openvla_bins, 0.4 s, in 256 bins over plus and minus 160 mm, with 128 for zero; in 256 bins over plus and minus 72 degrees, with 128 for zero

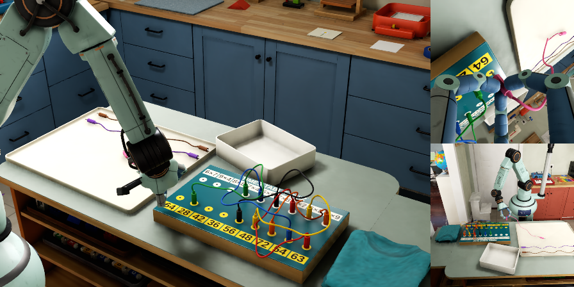R -124 102 1391, 3 35 94, -2 -94 35, 10, tips 0 -12 129, 13 4 131, -12 5 130. Base. Camera 1669, -2 -87 -49

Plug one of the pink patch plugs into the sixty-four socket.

150 131 154 132 129 130 0 128 128 128 128 128 128 128 128 128 128 128 128
